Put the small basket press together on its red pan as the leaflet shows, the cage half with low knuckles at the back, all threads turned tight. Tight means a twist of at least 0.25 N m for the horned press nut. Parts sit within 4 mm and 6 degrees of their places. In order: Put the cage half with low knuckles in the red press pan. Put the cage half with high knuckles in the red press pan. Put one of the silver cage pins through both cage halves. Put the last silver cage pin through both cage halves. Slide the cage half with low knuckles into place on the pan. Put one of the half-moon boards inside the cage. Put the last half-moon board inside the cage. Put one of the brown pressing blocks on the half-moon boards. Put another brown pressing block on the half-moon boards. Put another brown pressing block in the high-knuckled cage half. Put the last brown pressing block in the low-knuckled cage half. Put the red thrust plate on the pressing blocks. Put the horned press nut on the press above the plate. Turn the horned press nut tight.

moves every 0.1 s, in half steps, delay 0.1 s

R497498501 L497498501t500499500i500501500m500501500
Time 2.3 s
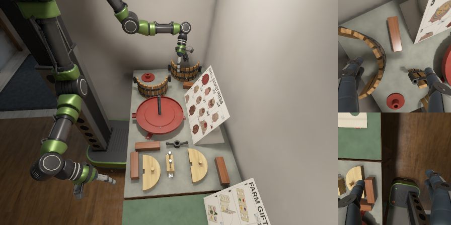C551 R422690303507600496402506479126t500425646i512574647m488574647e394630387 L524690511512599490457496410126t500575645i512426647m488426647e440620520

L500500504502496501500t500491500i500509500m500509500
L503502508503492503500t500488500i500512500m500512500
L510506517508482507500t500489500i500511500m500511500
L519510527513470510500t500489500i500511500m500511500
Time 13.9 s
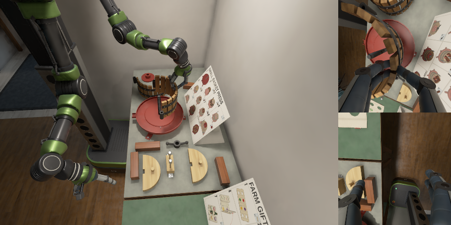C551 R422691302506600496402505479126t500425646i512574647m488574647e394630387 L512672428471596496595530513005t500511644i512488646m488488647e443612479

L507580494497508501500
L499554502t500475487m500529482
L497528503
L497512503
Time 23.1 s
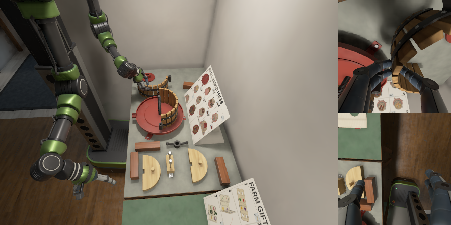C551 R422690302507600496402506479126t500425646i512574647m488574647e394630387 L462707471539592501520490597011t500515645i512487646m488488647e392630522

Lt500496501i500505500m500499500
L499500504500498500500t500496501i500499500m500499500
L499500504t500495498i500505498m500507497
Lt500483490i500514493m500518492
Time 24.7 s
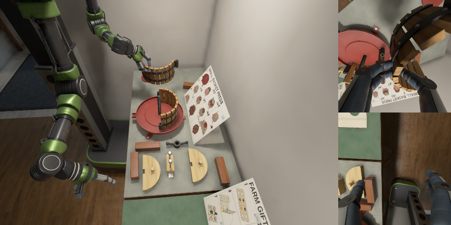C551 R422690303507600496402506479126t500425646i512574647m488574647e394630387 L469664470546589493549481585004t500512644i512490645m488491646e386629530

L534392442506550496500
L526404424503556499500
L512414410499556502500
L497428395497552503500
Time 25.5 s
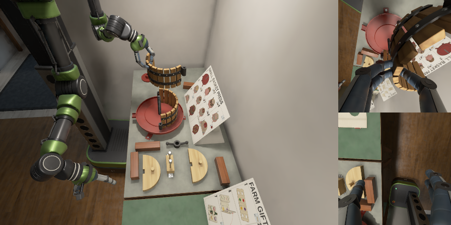C551 R422691302506600496402505479126t500425646i512574647m488574647e394630387 L469641439531589467590483540004t500512644i512490645m488491646e395631517

L443554492484562498500
L443574514484560496500
R499498504 L442588522483558493500
L441602517485554490500
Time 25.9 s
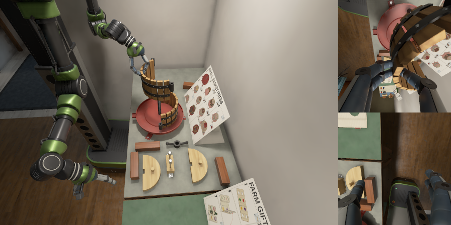C551 R422690303507600496402505479126t500425646i512574647m488574647e394630387 L459653438517586451599484506004t500512644i512490645m488491646e384628533

L444612512486548486500
L458618498495536485500
L476620484506520485500
L501610470516502487500
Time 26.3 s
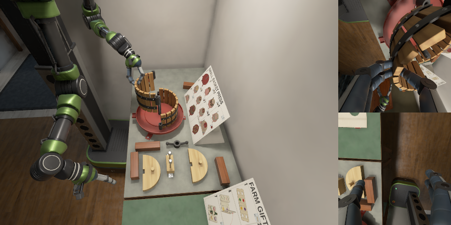C551 R422690303507600496402506479126t500425646i512574647m488574647e394630387 L452673437511583446596477484004t500512644i512490645m488491646e378625540

L519592463520490489500
L524562467517486490500
L520536476512486492500
L511516489507490494500
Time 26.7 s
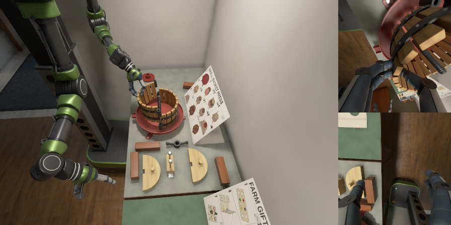C551 R422691302506600496402505479126t500425646i512574647m488574647e394630387 L456687431519588456595473487004t500512644i512490645m488491646e387628533

L505506498
hold
L499496502501498498500i500522489
L499496502
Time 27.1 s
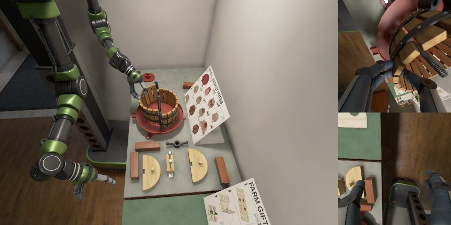C551 R422691303507600496402506479126t500425646i512574647m488574647e394630387 L456688431521588458595472488005t500512644i512490645m488491646e388629531

hold
hold
L500500504499500502500
L500502504500502506500
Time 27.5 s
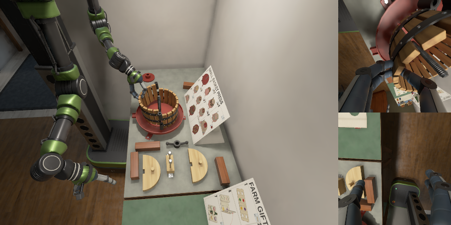C551 R422691302507600496402506479126t500425646i512574647m488574647e394630387 L456688430520589458595472488005t500512644i512490645m488491646e388629531

L503506503500504515500
L505510504500506522500
L506514502500506517500
L504516501500504511500
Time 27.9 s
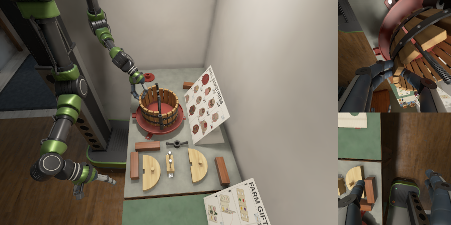C551 R422691302507600496402505479126t500425646i512574647m488574647e394630387 L457691430508591458597484484005t500512644i512490645m488491646e388629528

L499516502
L499512504
hold
hold
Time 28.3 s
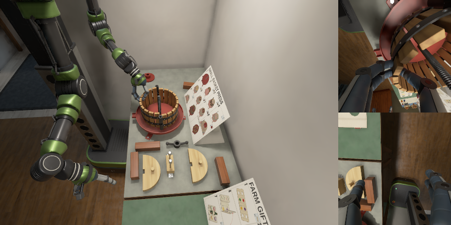C551 R422691302507600496402505479126t500425646i512574647m488574647e394630387 L457693430507591459598485484004t500512644i512490645m488491646e389629527

hold
hold
L499498502498502499500
L501498503498504499500
L504498501500506500500
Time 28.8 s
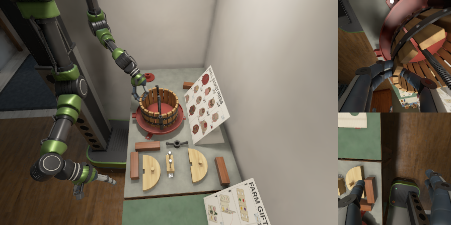C551 R422691303507600496402506479126t500425646i512574647m488574647e394630387 L457693430506590458597485483004t500512644i512490645m488491646e388629527

L506498502501506498500
L506500502
L506500502499504497500
hold
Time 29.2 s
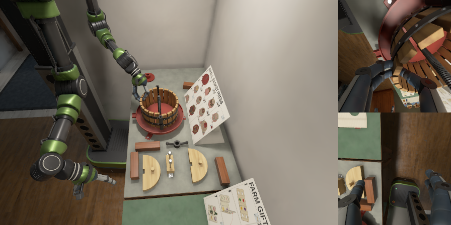C551 R422690303507600496402506479126t500425646i512574647m488574647e394630387 L458693431505591458597485480004t500512644i512490645m488491646e388630526

L504500501500502500500
hold
hold
hold
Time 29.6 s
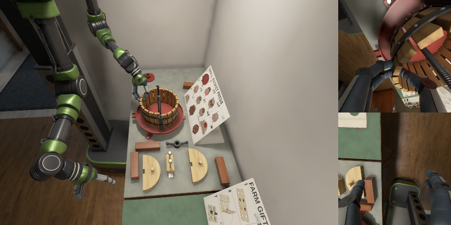C551 R421691303507600496402506479126t500425646i512574647m488574647e394630387 L458693431505591458597485479004t500511644i512489645m488491646e388630526

L501500503500502500500
L501500503502504501500
L502500501504506501500
L502500501506506502500
hold
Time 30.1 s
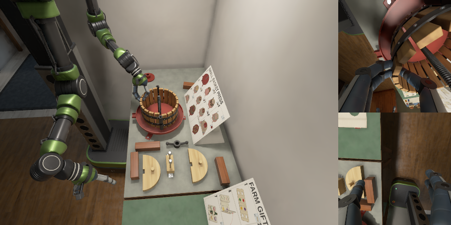C551 R422691303507600496402506479126t500425646i512574647m488574647e394630387 L458693431502592460596487476004t500511643i512489646m488491646e389630525

hold
L501500503500500500500i500524488
hold
hold
hold
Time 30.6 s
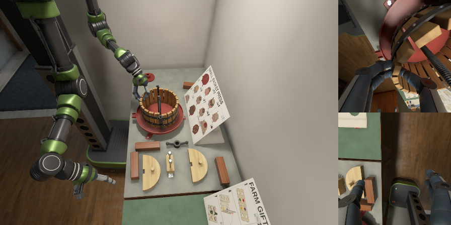C551 R422691303507600496402506479126t500425646i512574647m488574647e394630387 L458693431501592460596488476004t500511643i512489646m488491646e389630525

L499498502500502500500
L501498503504504501500
L502500501504506501500
L502500501504506501500
L502500501504504501500
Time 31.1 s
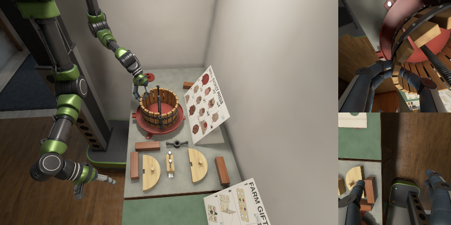C551 R422690303507600496402506479126t500425646i512574647m488574647e394630387 L458693431499592462596490473004t500511643i512489646m488491646e389630524

hold
hold
hold
L499498502500502500500i500525487
L497496503501504503500
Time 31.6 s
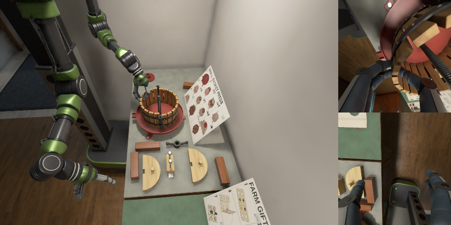C551 R422691303507600496402506479126t500425646i512574647m488574647e394630387 L458693431498593463596491472004t500511643i512489646m488491646e390630523

L493494501502506505500
L491492501502506505500
L489496500
L490500503502502501500
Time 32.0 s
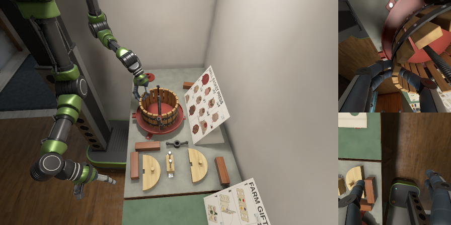C551 R422691302506600496402505479126t500425646i512574647m488574647e394630387 L457692431494593464595494469004t500511643i512489646m488491646e390630523

L493504501
hold
hold
hold
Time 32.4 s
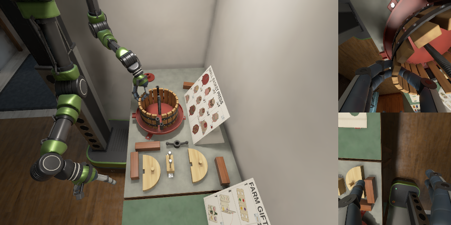C551 R422691303507600496402505479126t500425646i512574647m488574647e394630387 L457693430494593465595495469004t500511643i512489646m488491646e390630523

L499502504
L499502502499500502500
L501502503497498501500t500473484i500525487m500526486
L503504503497496503500
L506504502497496501500
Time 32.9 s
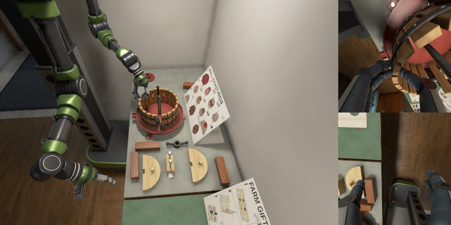C551 R422691303507600496402506479126t500425646i512574647m488574647e394630387 L457693431492593463595496470004t500511643i512489646m488490646e390630522

L506504502497496501500
L508504501
L507504503500498500500
L507502503
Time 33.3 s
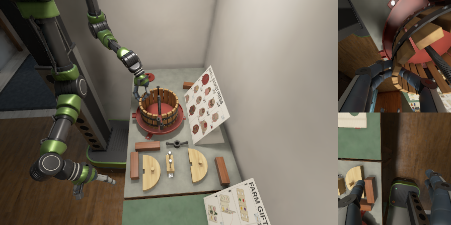C551 R421691303507600496402506479126t500425646i512574647m488574647e394630387 L458693430493592463596496472004t500511643i512489646m488490646e391630522

hold
hold
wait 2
L499502502500498500500
hold
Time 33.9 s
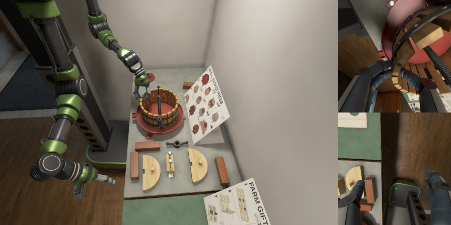C551 R422691303507600496402506479126t500425646i512574647m488574647e394630387 L459693430493593463596497472004t500511643i512489646m488490646e391630521

L501500503500496500500
hold
hold
hold
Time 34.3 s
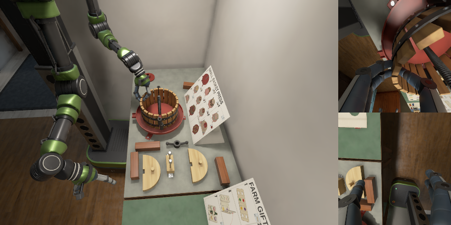C551 R422691302507600496402506479126t500425646i512574647m488574647e394630387 L459693430493593463596497473004t500511643i512490646m488490646e391630521

hold
L500500504498496499500
L500500504498494499500
L503500503500492500500
L503500503500492500500
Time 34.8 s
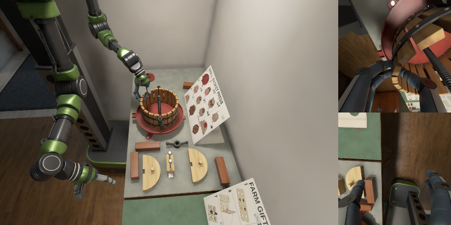C551 R422691302507600496402506479126t500425646i512574647m488574647e394630387 L459693430494592462597497476004t500511643i512490646m488490646e391630522

hold
hold
hold
R512498509494496498500t500504500i500496500m500496500 L501502503500498500500t500480490i500519491m500521490
R528500516489492496500t500512500i500488500m500488500 L501500503t500493497i500507497m500508497
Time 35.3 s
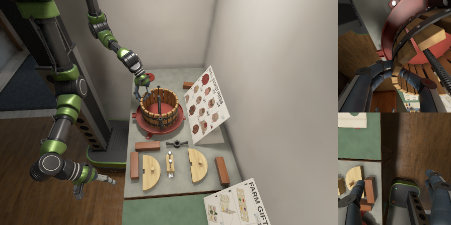C551 R422690303507600496402506479126t500425646i512574647m488574647e394630388 L459693430494592462598497478004t500511643i512490646m488490646e391630522

R556504531478484491500 L501490503t500501500i500499500m500499500
R580506543468478487500t500511499i500489499m500489499 L500478504t500502500i500498500m500498500
R603508554462472487500t500511499i500490499m500490499 L501452509501498496500t500503500i500497500m500497500
R614508561462468487500t500511500i500489500m500489500 L501430518503494493500t500503500i500496500m500497500
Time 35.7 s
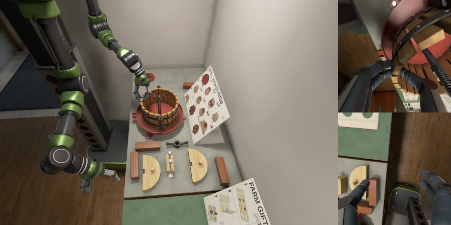C551 R432691307513598483405507468104t500439646i512560647m488560647e394631398 L459691431494592462598497479009t500514644i512487646m488487647e390630522

R617508562468466489500t500512500i500488500m500488500 L507434548506486481500t500509501i500491500m500490499
R619510563474464490500t500513500i500487500m500487500 L512452578508476469500t500507501
R621508559483464493500t500512500i500488500m500488500 L517472604511468461500m500493499
R621508559492464499500t500512500i500488500m500488500 L521484614511466461500t500503501m500498500
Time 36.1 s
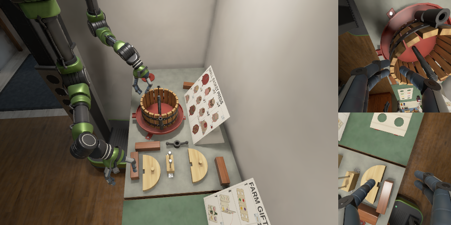C551 R457693319524592468416504446072t500455645i512544646m488544646e392631404 L462680442514593467598482491026t500521645i512479646m488478646e384628531

R623508558501466509500t500512500i500488500m500488500 L523490619510466470500
R626508557508466518500t500504500i500497500m500497500 L524492622511466478500
R628508556514466529500t500516497i500488498m500488498 L526490623510468487500
R627508553517466537500t500501500i500499500m500499500 L526492623508468490500
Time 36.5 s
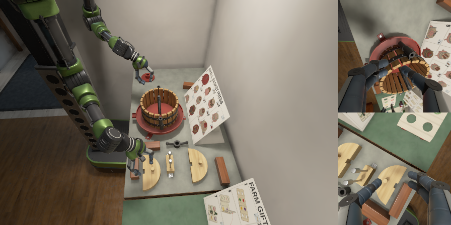C551 R476695327523594474427499432054t500464645i512535647m488535647e399630395 L466679461532592476595469507028t500523645i512478646m488478646e375625539

R622506551522468541500t500514497i500489498m500489498 L527492621507470494500
R609504546522472541500t500497501i500500501m500500501 L527492621506470496500
R578500536519480533500 L526492614503472497500
R549498524513486522500 L519492603501474496500
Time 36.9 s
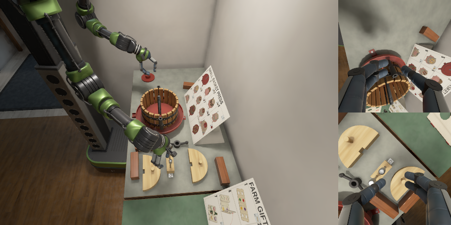C551 R498697337500599489443491418042t500471645i512529646m488529646e421624381 L473677485539591487591465524028t500523645i512478646m488478646e364622536

R523498513 L514494579501480496500
R509498506503496503500 L506496554501488496500
R500498504 L503498529501494498500
hold
